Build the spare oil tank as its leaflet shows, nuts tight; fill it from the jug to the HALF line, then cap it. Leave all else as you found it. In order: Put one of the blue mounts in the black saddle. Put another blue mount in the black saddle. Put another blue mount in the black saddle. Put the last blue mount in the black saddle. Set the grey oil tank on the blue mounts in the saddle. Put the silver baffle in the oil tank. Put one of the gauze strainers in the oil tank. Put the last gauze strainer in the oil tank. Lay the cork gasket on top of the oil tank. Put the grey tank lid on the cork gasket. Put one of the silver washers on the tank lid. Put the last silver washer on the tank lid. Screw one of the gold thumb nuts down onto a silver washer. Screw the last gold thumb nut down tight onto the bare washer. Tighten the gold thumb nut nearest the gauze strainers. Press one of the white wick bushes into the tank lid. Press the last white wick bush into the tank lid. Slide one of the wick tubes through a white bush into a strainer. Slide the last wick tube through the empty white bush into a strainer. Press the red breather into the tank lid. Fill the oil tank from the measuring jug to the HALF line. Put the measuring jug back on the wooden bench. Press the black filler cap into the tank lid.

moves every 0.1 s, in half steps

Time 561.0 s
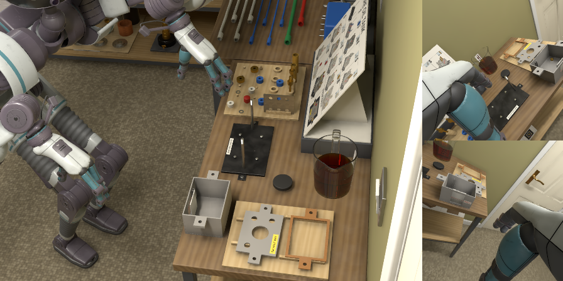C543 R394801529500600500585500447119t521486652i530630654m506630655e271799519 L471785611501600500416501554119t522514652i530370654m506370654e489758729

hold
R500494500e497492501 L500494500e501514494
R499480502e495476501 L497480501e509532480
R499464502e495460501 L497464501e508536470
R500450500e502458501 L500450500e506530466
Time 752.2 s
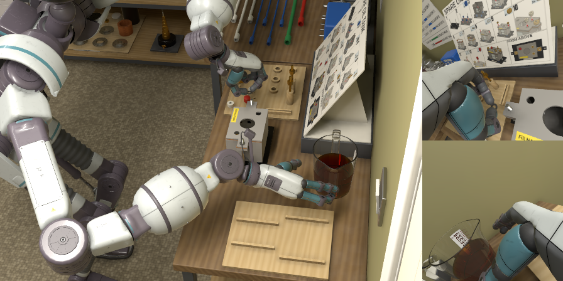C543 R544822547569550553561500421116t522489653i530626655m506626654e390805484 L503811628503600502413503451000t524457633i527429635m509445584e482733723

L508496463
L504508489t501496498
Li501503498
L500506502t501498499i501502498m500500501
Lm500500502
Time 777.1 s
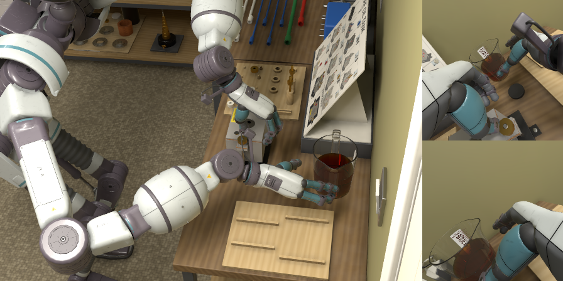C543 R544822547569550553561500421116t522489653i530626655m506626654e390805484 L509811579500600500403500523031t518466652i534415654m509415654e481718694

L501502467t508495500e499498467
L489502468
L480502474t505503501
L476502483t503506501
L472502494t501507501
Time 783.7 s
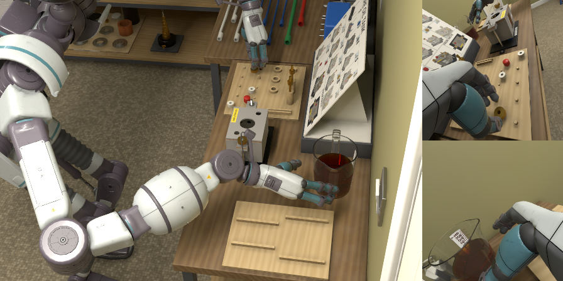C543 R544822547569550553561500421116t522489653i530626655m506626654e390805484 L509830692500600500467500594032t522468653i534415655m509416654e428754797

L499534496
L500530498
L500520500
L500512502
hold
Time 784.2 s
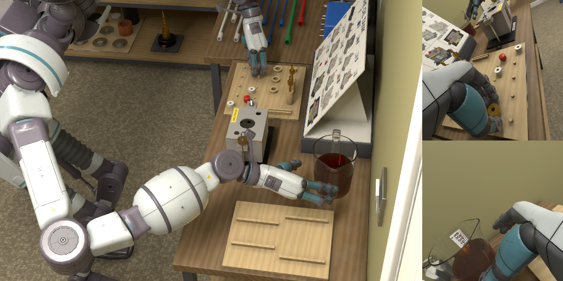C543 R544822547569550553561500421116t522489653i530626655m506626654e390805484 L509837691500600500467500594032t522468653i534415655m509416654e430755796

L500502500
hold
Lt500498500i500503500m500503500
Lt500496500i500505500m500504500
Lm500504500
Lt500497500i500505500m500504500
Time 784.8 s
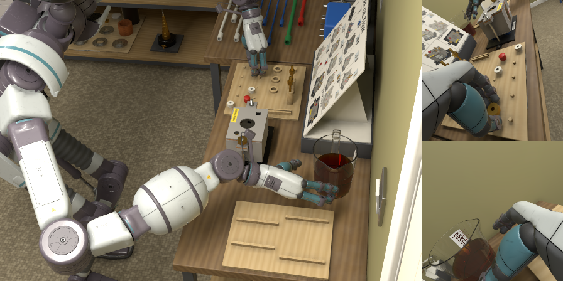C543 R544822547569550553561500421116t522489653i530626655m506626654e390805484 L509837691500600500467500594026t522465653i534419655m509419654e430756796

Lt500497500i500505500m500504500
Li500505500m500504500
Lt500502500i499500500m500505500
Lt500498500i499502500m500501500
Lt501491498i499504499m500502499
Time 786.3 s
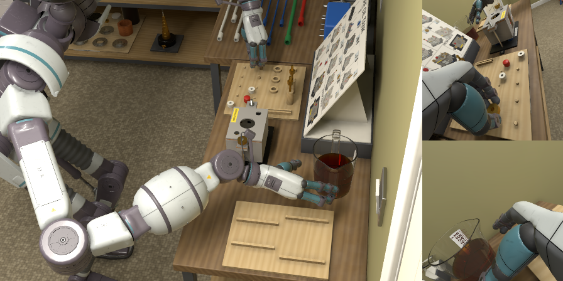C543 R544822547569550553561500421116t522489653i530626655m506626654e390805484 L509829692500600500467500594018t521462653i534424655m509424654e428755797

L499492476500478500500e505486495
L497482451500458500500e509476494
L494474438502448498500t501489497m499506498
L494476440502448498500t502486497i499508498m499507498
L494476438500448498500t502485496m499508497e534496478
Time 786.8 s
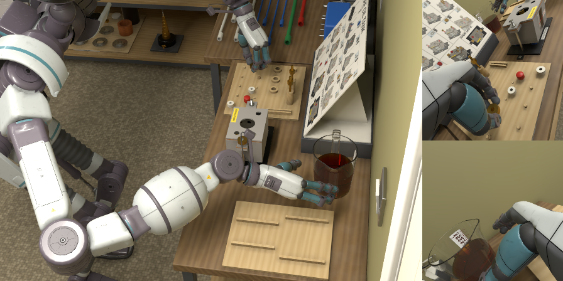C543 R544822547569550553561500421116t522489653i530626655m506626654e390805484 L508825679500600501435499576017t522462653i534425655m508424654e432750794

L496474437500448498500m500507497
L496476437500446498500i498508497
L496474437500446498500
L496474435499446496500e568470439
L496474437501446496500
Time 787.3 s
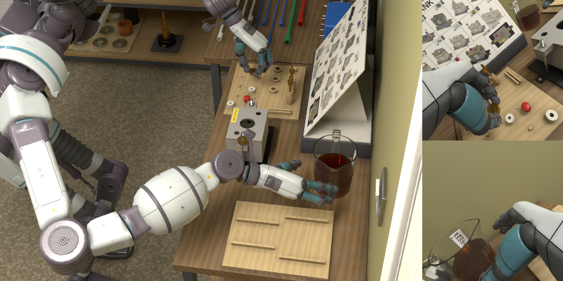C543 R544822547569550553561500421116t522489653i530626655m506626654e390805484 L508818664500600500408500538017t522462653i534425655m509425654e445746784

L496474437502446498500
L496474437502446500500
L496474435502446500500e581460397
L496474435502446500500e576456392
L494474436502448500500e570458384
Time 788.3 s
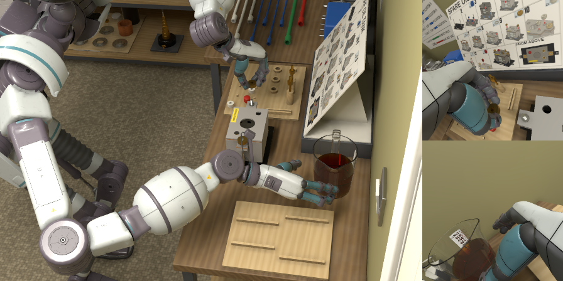C543 R544822547569550553561500421116t522489653i530626655m506626654e390805484 L506806633501600500415500447017t522462653i534425655m509425654e478727732

L494474438502446500500e516440371
L494476438502448500500e502424372
L496488448502456500500e495436388
L497504460502464500500e499468414
L499516480502480500500e503494450
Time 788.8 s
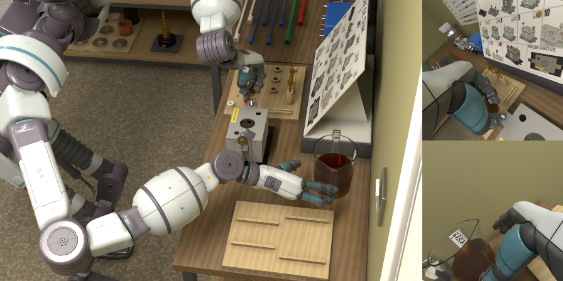C543 R544822547569550553561500421116t522489653i530626655m506626654e390805484 L505803620501600501442501418017t522462653i534425655m509425654e479714705

L503514493500492500500
L500510502t500487496i499507498m500506497
L498504500t500490497i499505498m500505498
hold
L500500498
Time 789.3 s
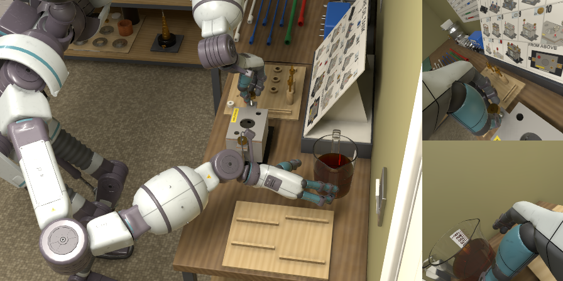C543 R544822547569550553561500421116t522489653i530626655m506626654e390805484 L505805620501600501443501418017t521462653i534425654m509424654e480715702

Li499505499
hold
L500500502
L500502502502502500500
L500506500502502498500
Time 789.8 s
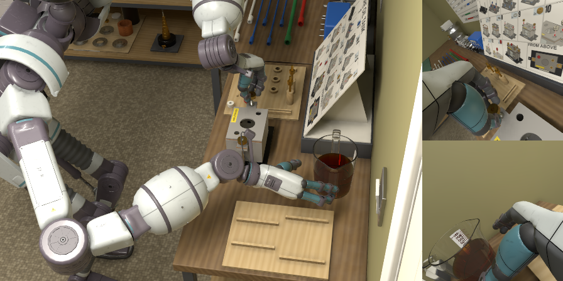C543 R544822547569550553561500421116t522489653i530626655m506626654e390805484 L505805620501600502443502418017t522462653i534425655m509424654e480715702

L500508500
L500510500
L500514500
L500520500
L500518500
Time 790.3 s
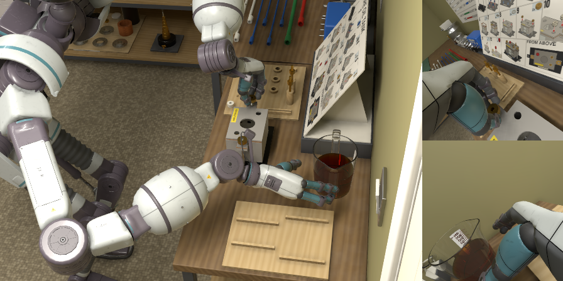C543 R544822547569550553561500421116t522489653i530626655m506626654e390805484 L505809620502600502443502418017t522462653i534425655m509424654e481717701

L500512500
hold
hold
hold
L500500500500544500500e493492532
L500500500500588500500e485486569
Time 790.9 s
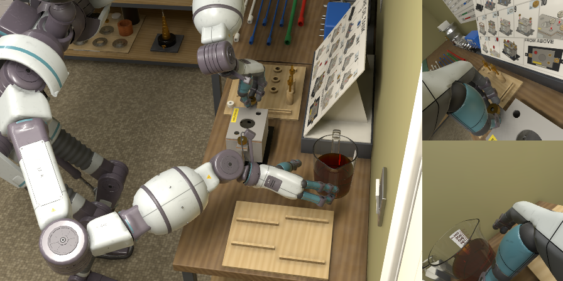C543 R544822547569550553561500421116t522489653i530626655m506626654e390805484 L506810620502600502435502424017t521462653i534425655m509424654e480717703

L498500502498610500500t501489497i499506498e478488603
L501500504498610500500t502487497i499507498m500507497
L500500502498612500500t501486497e472514629
L500502502498604500500t501488497i499506498m500506498
L500500502496568501500t500496499i499501500m500502500
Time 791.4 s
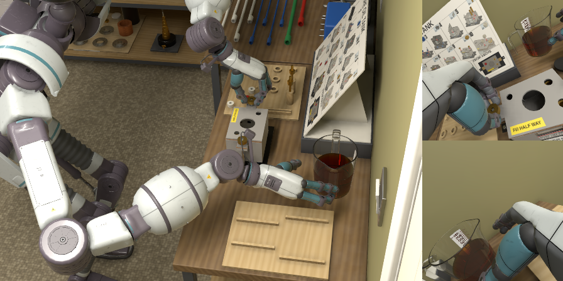C543 R544822547569550553561500421116t522489653i530626655m506626654e390805484 L505810620502600501401502511017t522462653i534425655m509424654e475717731

L500502502496528501500t500500499i500499500m500499500
Lt499501500
Lt499501500i500499500m500499500
Lt499501500i500499500m500498500
L500500500t500503500i500497500m500496500
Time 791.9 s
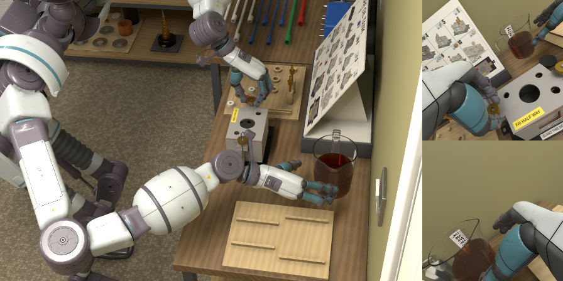C543 R544822547569550553561500421116t522489653i530626655m506626654e390805484 L505810620502600499403502523021t522464653i534423655m509423655e473720736

Lt500507500i500491500m500491500
Lt500506500i499491500m500493500
Lt500503500i499495500m500496500
Lt500499500
Lt500499500
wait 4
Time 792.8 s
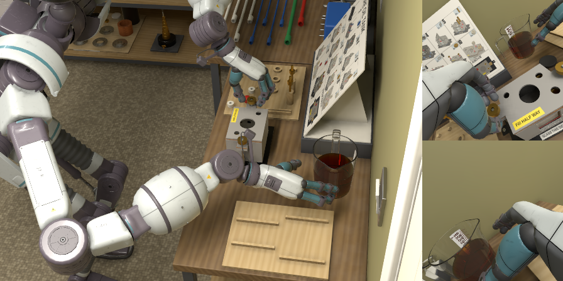C543 R544822547569550553561500421116t522489653i530626655m506626654e390805484 L505810620502600499403502523035t522469653i533414655m509414654e473720736

L512500499500500502500e499494494
L524500499503500503500
L526500506503500503500
L520502514
L524502517t499495500
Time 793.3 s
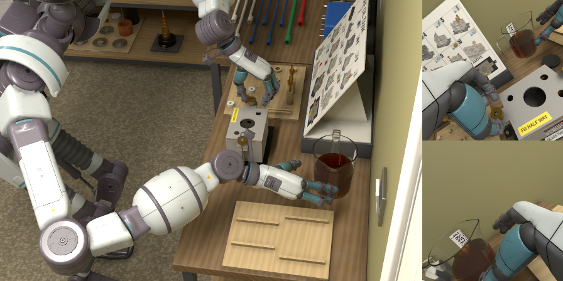C543 R544822547569550553561500421116t522489653i530626655m506626654e390805484 L509810621500600501403500523040t522475654i533414655m509414654e473719736

L530502514t499493500
L531502503t499490499
L529502491t501489499
L522500481t503490499e508498480
L514500472t504493499e509494475
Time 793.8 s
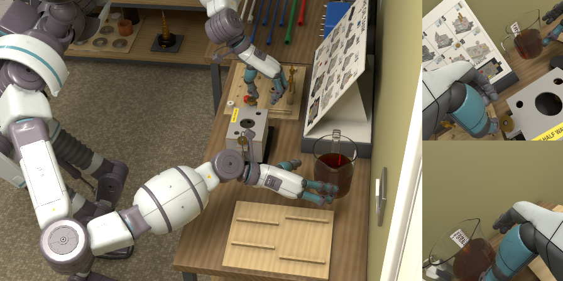C543 R544822547569550553561500421116t522489653i530626655m506626654e390805484 L516810622500600501403500523033t517468653i533414655m509414654e474721736

L504500470t505496499e510494471
L493502469t506500500e510496471
L484500473t506503501
L477502481t505506501
L473502490t503508501
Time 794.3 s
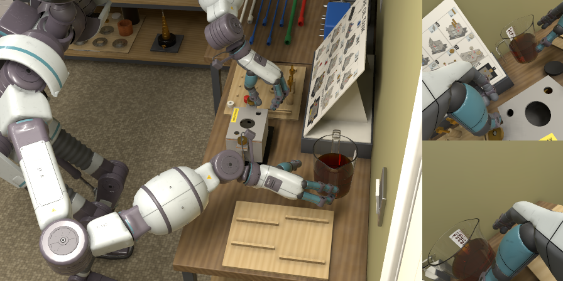C543 R544822547569550553561500421116t522489653i530626655m506626654e390805484 L514810615500600500403500523026t523461652i533414655m509414654e476720730

L471502498t501510502
L471502509t499511502
L475502518t496512502
L483502524t494510501e491496523
L493500530t493507501e488496527
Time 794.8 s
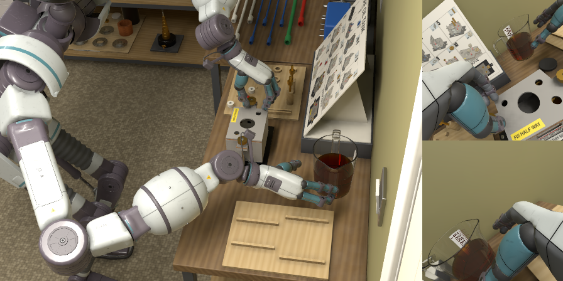C543 R544822547569550553561500421116t522489653i530626655m506626654e390805484 L508811617500600500403500523038t527472654i533414655m509414654e475719732

L505500530t492503500e489500531
L513502528t493499500e491504525
L520500518t496496499
L525500511t499495499
L527502500t501494499
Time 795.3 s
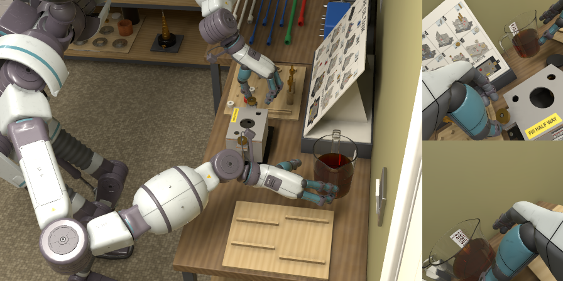C543 R544822547569550553561500421116t522489653i530626655m506626654e390805484 L511810622500600500403500523040t518475654i533414655m509414654e473720737

L525502492t502495500
L520500481t503494500
L515500474t505493500
L505500470e509494469
L495500468t509496500e508492472
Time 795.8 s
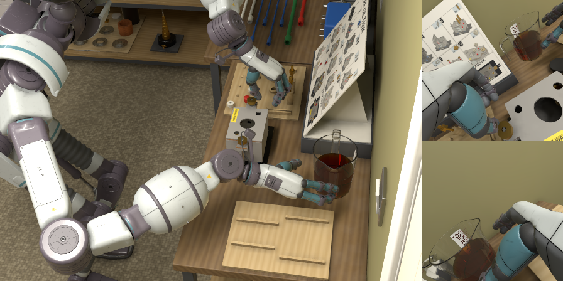C543 R544822547569550553561500421116t522489653i530626655m506626654e390805484 L517811619500600501403500523031t516466653i533414655m509414654e475720733

L483500471t509500500e507494476
L476502477t508505501e506496480
L471502488t506508501e502494491
L469502499t503509502e500496498
L471502509t500510502e496496509
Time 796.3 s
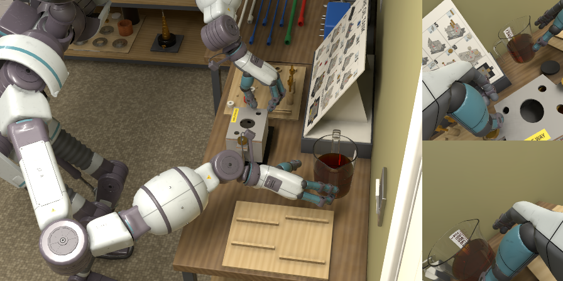C543 R544822547569550553561500421116t522489653i530626655m506626654e390805484 L512810614500600500403500523029t528464652i533414655m509414654e476719729

L475502518t496510502
L483500524t494508501
L492500528t493505500
L505500530t492502500
L513502528t493499499
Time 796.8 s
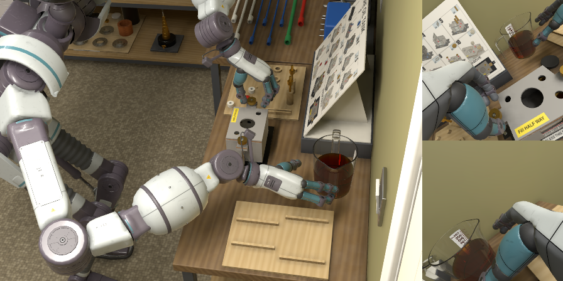C543 R544822547569550553561500421116t522489653i530626655m506626654e390805484 L508811619500600500403500523041t525475654i533414655m509414654e474720735

L521502520t495495499
L525502511t498494499e496498509
L526500498t499494499
L524498490t501494500
L520498481t503494500
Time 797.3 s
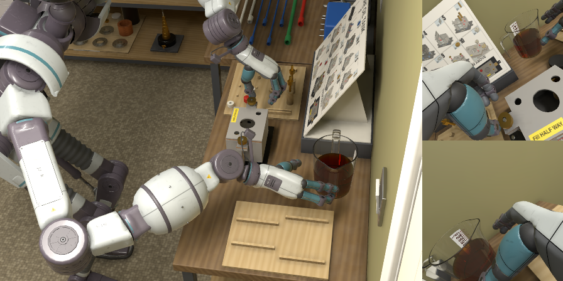C543 R544822547569550553561500421116t522489653i530626655m506626654e390805484 L514811622500600501403500523038t516473653i533414655m509414654e473720736

L515500476t505494500
L505500470t506495500
L497502470t508498500
L493502477t508501500
Lt508505501
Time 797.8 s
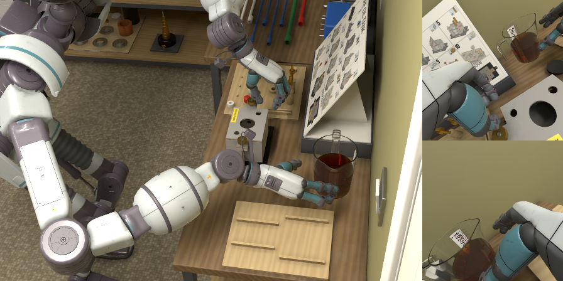C543 R544822547569550553561500421116t522489653i530626655m506626654e390805484 L516811616500600501403500523028t521462652i533414655m509414654e476721731

Lt505507501
Lt503507501
Lt501508501
L493500497t500509502
L484502491t499510502
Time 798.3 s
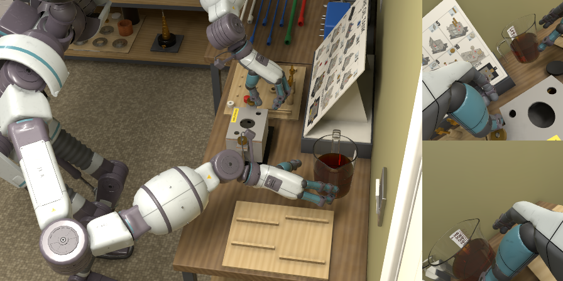C543 R544822547569550553561500421116t522489653i530626655m506626654e390805484 L516811616500600500403500523030t525464652i533414655m509414654e476721731

L475502489t498510502e502494489
L468502493t497511502e498488492
L468502503t495512502
L470502513t494512501
L479500523t493509500
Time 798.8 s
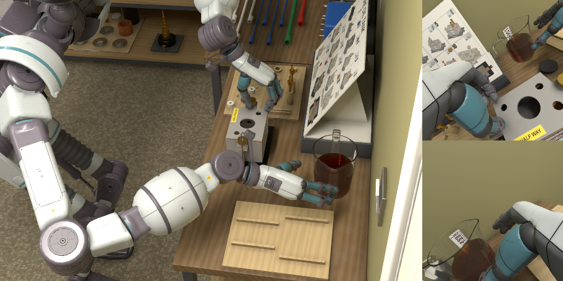C543 R544822547569550553561500421116t522489653i530626655m506626654e390805484 L510811615500600500403500523039t525473654i533414655m509414654e475719730

L486500528t493504500
L496500530t494499499
L506502527t498496499
L515502521t500495499
L522502515t502494500e495500513
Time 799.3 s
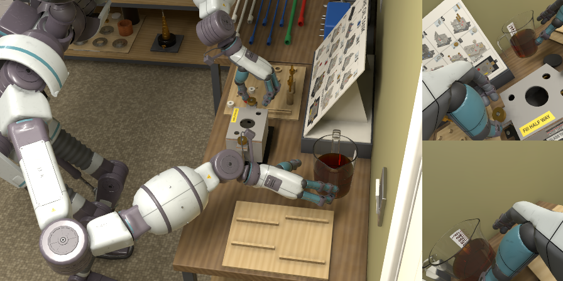C543 R544822547569550553561500421116t522489653i530626655m506626654e390805484 L510811622500600500403500523041t518475653i533414655m509414654e473720737

L526500506t503494500e498498502
L526498498t504492500e502500498
L524500488t504493500e506502488
L520500479t505492499e508500482
L512500471t506493499e510496473
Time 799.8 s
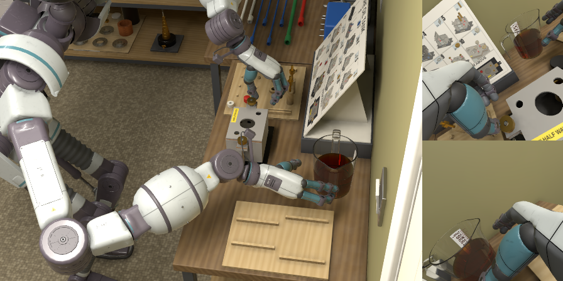C543 R544822547569550553561500421116t522489653i530626655m506626654e390805484 L516811622500600501403500523035t517469653i533414655m509414654e474720736

L503500467
L490500467t507499500
L482502473t506503501
L475502481t505506501
L472502492t503508502
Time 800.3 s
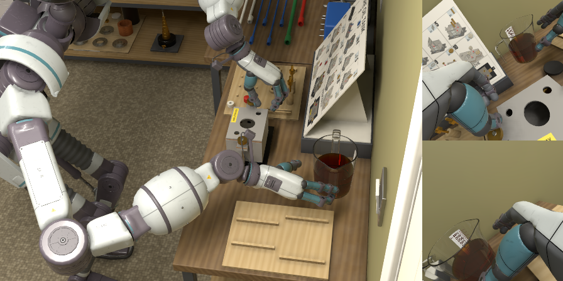C543 R544822547569550553561500421116t522489653i530626655m506626654e390805484 L514811615500600500403500523027t525462652i533414655m509414654e476720729

L470502503t500509502
L472502511t498509502
L478500519t495509501e491494516
L485500526t493508501e489494523
L496500530t492505500e488496529
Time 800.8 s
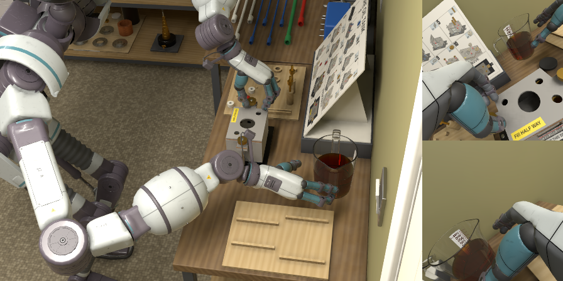C543 R544822547569550553561500421116t522489653i530626655m506626654e390805484 L508811617500600500403500523038t527473654i533414655m509414654e474719732

L507502529t492501500
L516500525t493498499
L522500517t496495499
L527500508t499495499
L526500496t501494499
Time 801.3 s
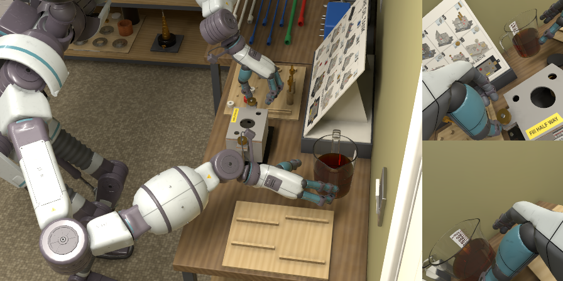C543 R544822547569550553561500421116t522489653i530626655m506626654e390805484 L512811623500600500403500523039t518473653i533414655m509414654e473720737

L524500486t502495499
L520500479t503495500
L513500475t505494500e508494473
L502500471t507495500
L491500469t508498500
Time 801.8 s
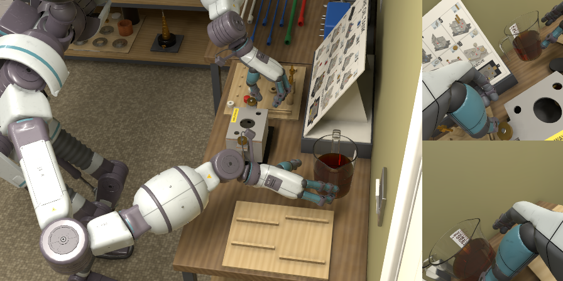C543 R544822547569550553561500421116t522489653i530626655m506626654e390805484 L517811619500600501403500523030t516465652i533414655m509414654e475720733

L481500471t508502501
L475502481t507506502
L469502491t505508502
L470502503t502509502
L472500513t499510501e494494510
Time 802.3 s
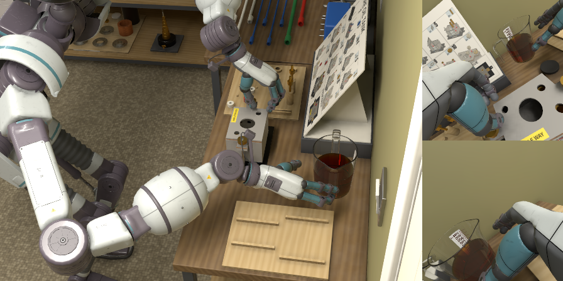C543 R544822547569550553561500421116t522489653i530626655m506626654e390805484 L511811614500600500403500523030t528464653i533414655m509414654e476720729

L478500519t496509501e490490519
L485500526t494508501
L490502527t492505500
L485502522t492501500
L480500513t493498499
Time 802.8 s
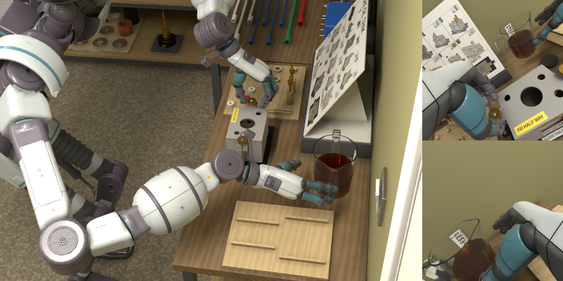C543 R544822547569550553561500421116t522489653i530626655m506626654e390805484 L508811619500600500403500523040t523475654i533414655m509414654e474719735

L484500504t499496500
Lt501496500
hold
Lt501498500
L500500500500484500500t501500500i500499500m500499500
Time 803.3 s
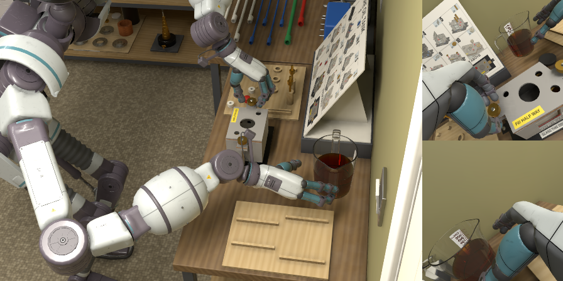C543 R544822547569550553561500421116t522489653i530626655m506626654e390805484 L505811620500600500403500523036t520470654i533414655m509414654e473719735

L500498500500446500500e515484441
L499498496500410500500e523474404
L499498494502394500500
L499500494504392499500e524490382
L500498498504392499500
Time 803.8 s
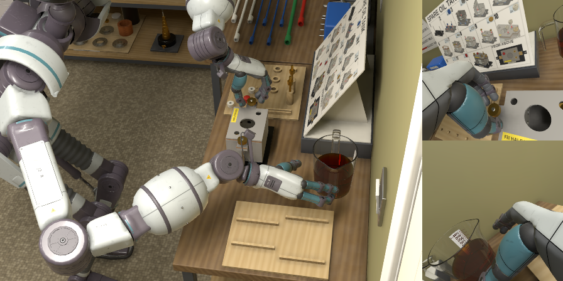C543 R544822547569550553561500421116t522489653i530626655m506626654e390805484 L505811620499600499412499453037t521470654i533413655m509414655e478716714

L500498500504392499500e518508399
L500498500504392501500e507494406
L500498498504408501500e496476419
L499498496502448500500
L500498498502482500500
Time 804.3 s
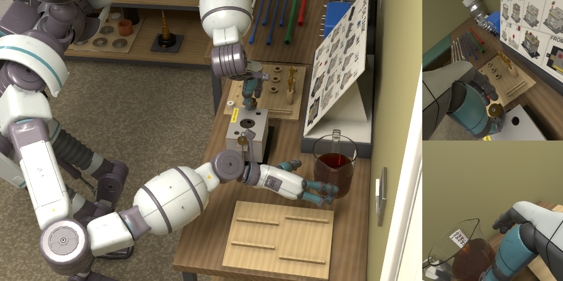C543 R544822547569550553561500421116t522489653i530626655m506626654e390805484 L505811620499600500470499405037t521470654i533413655m509414655e480714695

hold
hold
hold
hold
hold
